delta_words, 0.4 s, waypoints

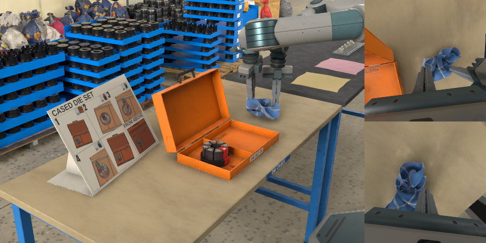R 422 738 1892, 2 100 -6, 99 -2 -12, 3. L 294 670 1798, 10 97 20, 56 -23 80, 2. Base. Camera 1589, 0 40 92, 100 0 0

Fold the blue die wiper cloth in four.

R right 3 up 79 away 63 tipnear 9 cw 12 tipright 7 open 2 L left 6 up 60 away 26 tipnear 14 ccw 29 tipleft 2 close 2 B500500500
